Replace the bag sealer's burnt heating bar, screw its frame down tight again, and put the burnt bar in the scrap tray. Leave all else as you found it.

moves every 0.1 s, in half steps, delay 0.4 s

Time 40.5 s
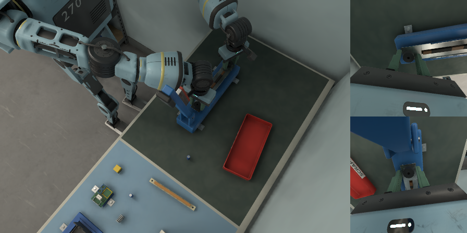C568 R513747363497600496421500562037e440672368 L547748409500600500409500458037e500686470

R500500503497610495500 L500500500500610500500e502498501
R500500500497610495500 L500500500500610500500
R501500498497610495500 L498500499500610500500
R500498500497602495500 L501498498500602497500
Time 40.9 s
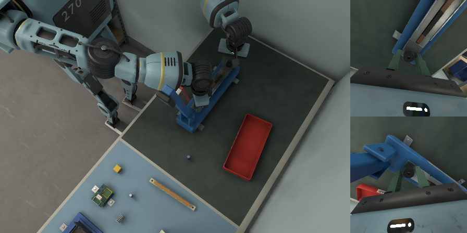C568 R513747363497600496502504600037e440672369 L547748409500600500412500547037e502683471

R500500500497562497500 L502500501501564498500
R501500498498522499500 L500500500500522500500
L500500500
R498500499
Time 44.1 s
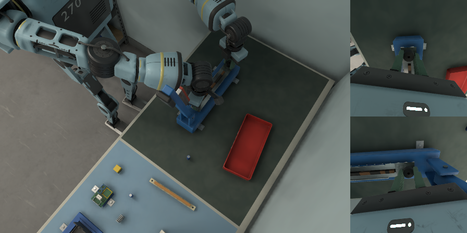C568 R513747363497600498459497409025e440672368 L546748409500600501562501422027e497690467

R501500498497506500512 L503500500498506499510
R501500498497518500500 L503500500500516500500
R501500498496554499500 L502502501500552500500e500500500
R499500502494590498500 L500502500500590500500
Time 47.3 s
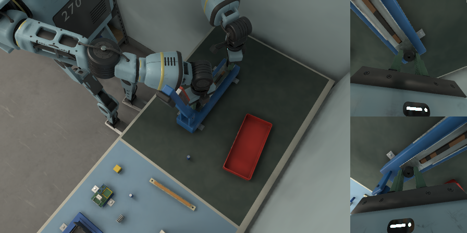C568 R513746363497600496584505554026e440672368 L547748409500600500490500599027e502681471

R500500500502390507500 L500500497499390502500
R500500500503390505500 L500500497497390500500
R500500500503390505500 L500500497498390499500
R500500500503390505500 L501500496500390500500e492512494
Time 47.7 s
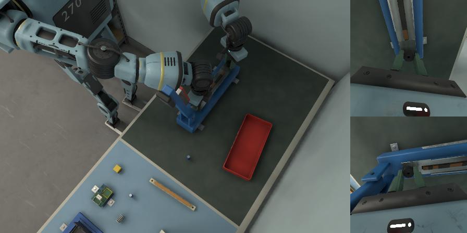C568 R513746363497600496534505594026e440672368 L547748409500600501431500573027e501683471

R500500500503390505500 L501500496497392500500
R498500499503390505500 L503500497498392499500
R500500500505390507500 L503500497500390500500
R500500497505390507500 L503500497498390499500
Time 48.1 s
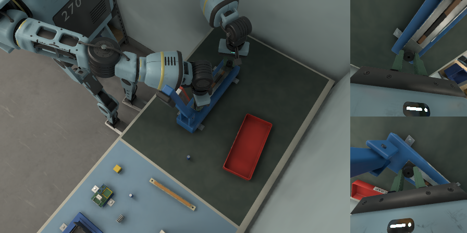C568 R513746363497600496463503593025e440672368 L547748409500600501400500509027e501684471

R500500497504392508500 L503500497498390499500
R500500497502392507500 L503500497499390502500e489510491
R500500497502390507500 L503500497499390502500
R500500497502390507500 L504500498498390499500
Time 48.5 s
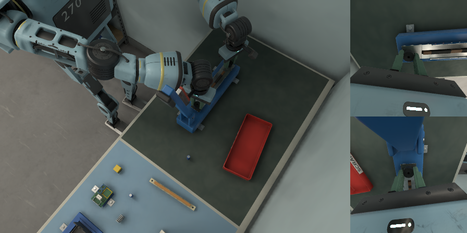C568 R513746363498600496406499535025e440672367 L546747409500600501426500433026e500686470

R501500498502390507500 L504500498498390499500
R501500498502398507500 L503500500499398502500
R501500498499436504500 L503500500499436502500
hold
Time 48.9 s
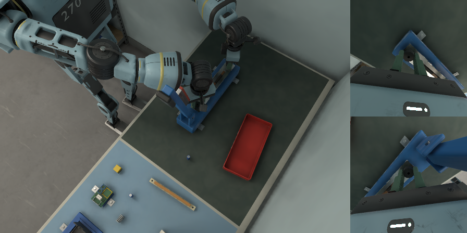C568 R513746363498600497411497455025e439672367 L546747409500600501499501400026e498688468

L503500500498496499500
hold
hold
R501500498497506500512 L503500500500506500511
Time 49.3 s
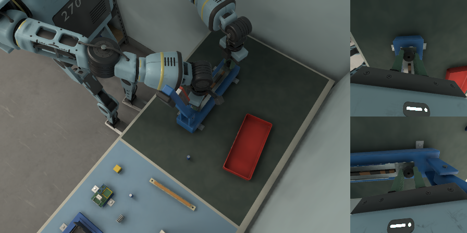C568 R513746363497600497459496409025e440672368 L546747409499600500562501422026e497690467

R501500498497518500500 L503500500500518500500
R501500498496554499500 L503502500498552499500
R501500498495590496500 L500502500498588499500
R500500500495608496500 L500500500500606500500
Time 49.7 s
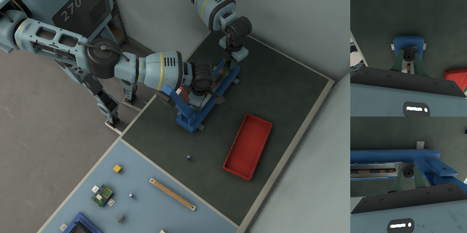C568 R513746363497600497459496409025e440672367 L547747409499600501563501422033e497689467

R500500500495610496500 L500500500501610498500
R500500500495610496500 L500500500501610498500e503496503
R500500500495610496500 L499500502500610500500
R501500498495610493500 L498500499500610500500
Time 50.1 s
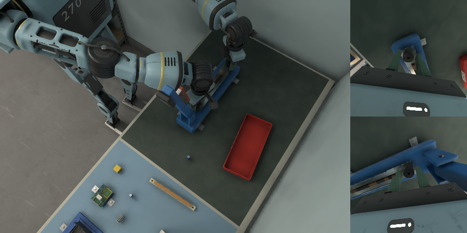C568 R513746363497600497423496437037e440672368 L547748409500600500521500402037e498689468

R501500498495610493500 L502500501500610500500
R500500497497610495500 L500500500500610500500
R499500502497610495500 L501498498500610500500
R500500503497608495500 L500498500500608500500
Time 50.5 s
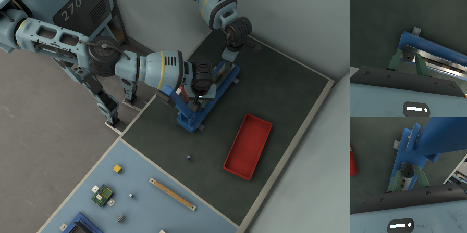C568 R513746363496600496401497514037e440672369 L547748409500600500442500419037e499687469

R501498498497610495500 L500500500500608500500
R500500500497610495500 L500500500500610500500
R500500500497610495500 L500500500501610498500
R500500500497610495500 L500500500501610498500e500498503
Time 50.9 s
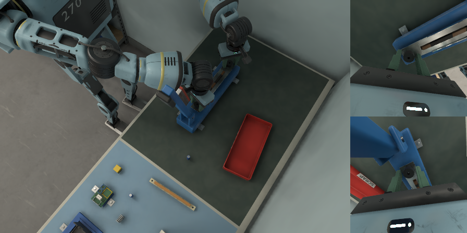C568 R513746363497600496443502582037e440672368 L547747409500600500401500488037e501685470

R500500500497610495500 L500498500500610500500
R500500500497608495500 L500500500500610500500
R500500500497602495500 L500500500500602500500
R500500500497564497500 L500500500500564500500
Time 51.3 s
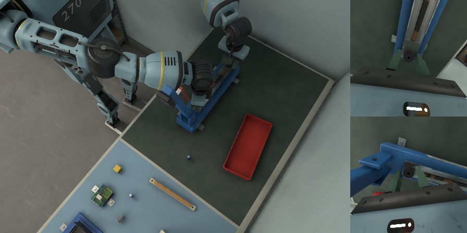C568 R513746363497600496523505597037e440672368 L547748409500600501423500564037e502683471

R500500500500522500500 L500500500500522500500
R500500500500504500500
R500500500
hold
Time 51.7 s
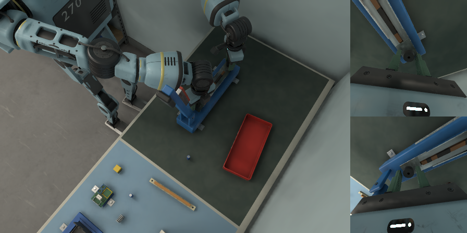C568 R513746363497600496583505555037e440672368 L547747409500600500489500599037e502682471

R500500500500498500463 L500500500500500500463
R500500500500494500500 L500500500500496500500
R500500500502484501500 L500500500500484500500
R500498500503448503500 L501500498500448500500
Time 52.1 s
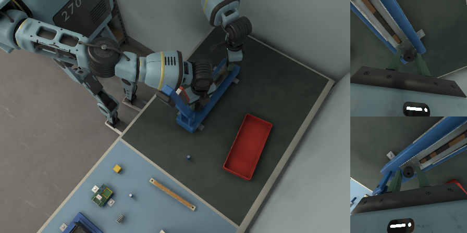C568 R513746363497600496586505551037e440672368 L547748409500600500493500600037e502681471

R500498500502410504500 L501498498499410502500
R500498500503394505500 L501498498499392502500
R500498500503392505500 L501498498500390500500
R500498500502390507500 L501498498497390500500e494512498
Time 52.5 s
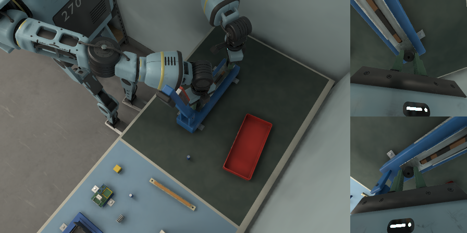C568 R513746363497600496580505560027e440672369 L547748409500600500483500599025e502681471

R500496500503390505500 L501498498497390500500
R500496500503390505500 L501496498499390502500
R500496500503390505500 L501496498497390500500
R498496499503390505500 L501496498498390499500
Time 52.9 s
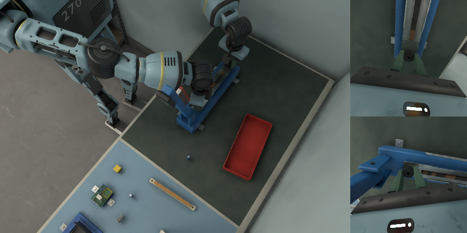C568 R513746363497600496514504599027e440672368 L547747409500600501418500557025e502682471

R498496499503390505500 L503496497498390499500
R500496497503390505500 L503496497497390500500
R500496497503390505500 L503496497497390500500e494512495
R500496497505390507500 L503494497498390499500
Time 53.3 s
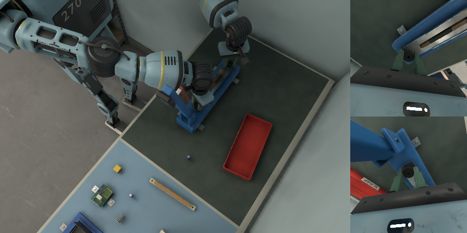C568 R513746363497600496436501577026e440672369 L547747409500600501402500478025e501685470

R500494497504390508500 L503494497498390499500
R500494497502392507500 L501494498497390500500
R500500500502392504500 L501494498498390499500
R500504500503390505500 L501502498500392500500
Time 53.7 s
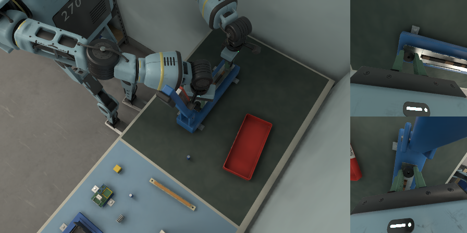C568 R513746363498600496400498505026e439672366 L546747409500600501450501413025e499686469

R500502500503398505500 L501502498500398500500e491512492
R500500500502436504500 L501500498500436500500
L501500498500478500500
R500500500500496500500
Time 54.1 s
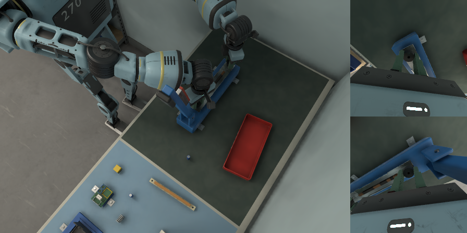C568 R513745363497600496436495423026e440671368 L547746409500600500539500408025e498688468

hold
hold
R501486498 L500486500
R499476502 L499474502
